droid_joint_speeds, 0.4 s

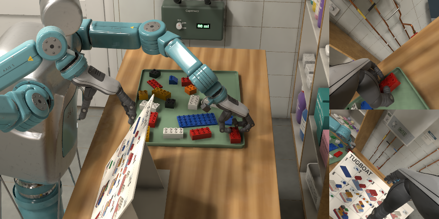R joints 52 124 5 114 123 -81 22, 370 -392 320, 0 0 -100, 100 0 0, 96, tips 15 -12 123, 21 106 124, 4 106 125. L joints 110 -2 -102 56 65 -69 73, 693 -15 20, 0 0 -100, -99 -13 0, 15, tips 17 -26 106, 17 -68 108, 6 -44 75. Torso joints 170. Base. Camera 620 -1457 1036, -9 84 -54, 100 10 -1

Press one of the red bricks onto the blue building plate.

[0.00, 0.00, -0.01, 0.00, 0.00, 0.00, 0.00, 0.00, 0.000, 0.000, 0.000, 0.000, 0.000, 0.000, 0.000, 0.000, 0.000, -0.03, 0.01, 0.05, 0.00, -0.05, -0.02, -0.01, 0.89, -0.001, -0.014, 0.000, 0.000, 0.011, 0.000, 0.000, 0.000, 0.000, 0.001, 0.000, 0.000, 0.000]
